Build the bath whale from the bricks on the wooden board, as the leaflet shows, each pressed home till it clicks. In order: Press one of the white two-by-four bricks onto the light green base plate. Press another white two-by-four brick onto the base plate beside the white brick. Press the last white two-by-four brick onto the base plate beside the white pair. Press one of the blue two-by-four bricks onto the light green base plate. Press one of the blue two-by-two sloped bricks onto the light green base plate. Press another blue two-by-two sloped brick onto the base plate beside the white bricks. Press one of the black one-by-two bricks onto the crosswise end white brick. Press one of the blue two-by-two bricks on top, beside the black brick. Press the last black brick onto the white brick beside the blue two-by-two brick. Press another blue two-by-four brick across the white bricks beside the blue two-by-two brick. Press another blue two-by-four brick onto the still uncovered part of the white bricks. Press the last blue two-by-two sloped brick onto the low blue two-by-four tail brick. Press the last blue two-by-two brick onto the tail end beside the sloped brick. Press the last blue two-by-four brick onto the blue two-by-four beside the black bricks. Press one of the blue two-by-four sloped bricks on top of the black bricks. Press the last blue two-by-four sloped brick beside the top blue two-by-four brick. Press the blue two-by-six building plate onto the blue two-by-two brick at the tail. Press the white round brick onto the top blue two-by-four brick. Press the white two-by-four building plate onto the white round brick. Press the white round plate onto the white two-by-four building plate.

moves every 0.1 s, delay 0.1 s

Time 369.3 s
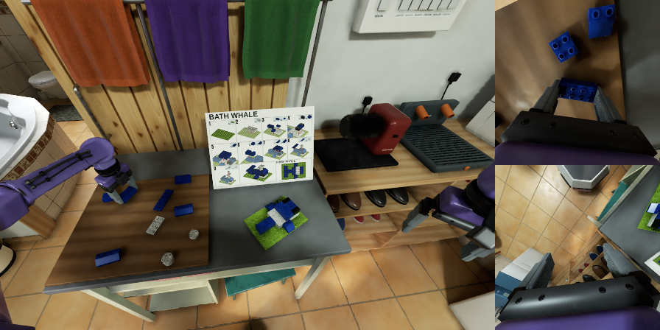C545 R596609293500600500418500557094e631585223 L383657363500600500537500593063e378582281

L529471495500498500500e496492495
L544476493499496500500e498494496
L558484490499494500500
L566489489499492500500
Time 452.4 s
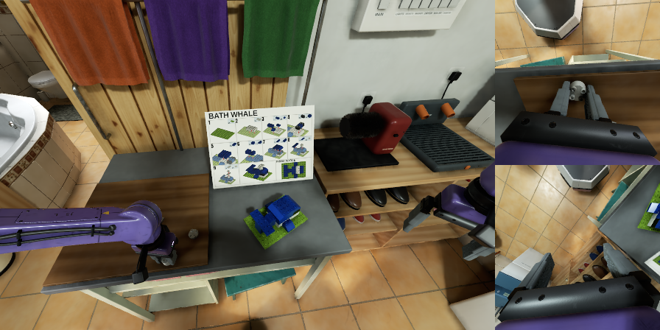C545 R596607293500600500418500557094e631584224 L437659303500600500401500512030e372564268

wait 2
L500491500
L501482500
L504472502500499500500e498494492
L510468504e503487499
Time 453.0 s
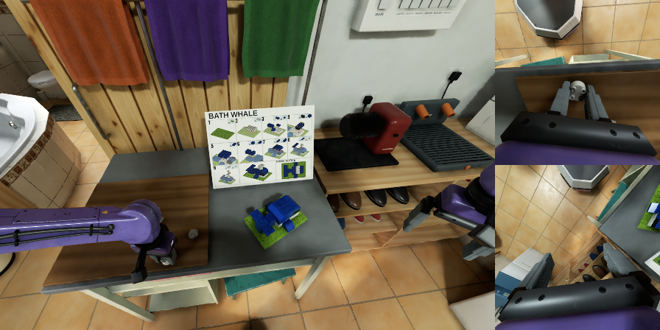C545 R596607293500600500418500557094e631584223 L437657303500600500401500512030e372564267

L523469510500497500500e517474516
L537473517499495500500e531465533
L550479523499493500500
L558483526500491500500
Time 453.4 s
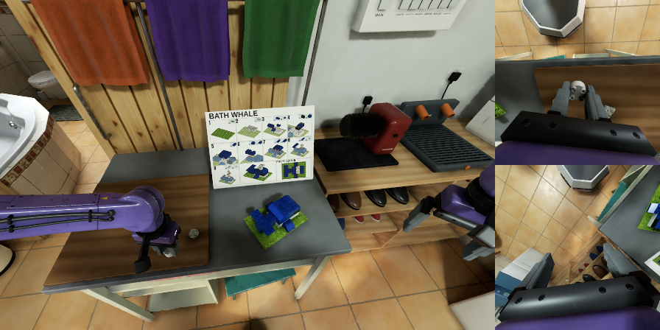C545 R596607293500600500418500557094e631584224 L445646307499600500400499508030e380554274

L562487527500488499500e559472546
L563489526501486499500e560480541
L564490526500484498500e560486536
L564491527500483499500e561490531
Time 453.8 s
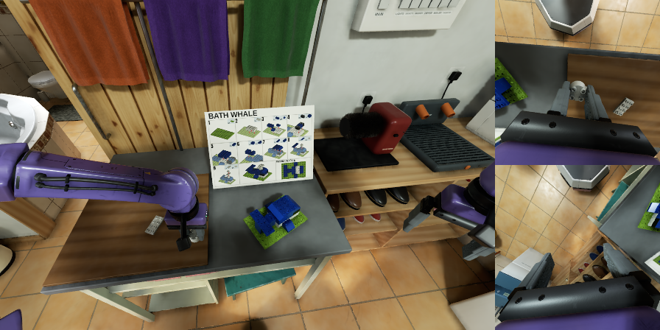C545 R596608293500600500418500557094e630584224 L461642314499600500400499497030e394546285

L564491528500482499500e561492526
L564491528501482499500e560497522
L564490528501482499500e559499518
L563490527501482499500e559503515
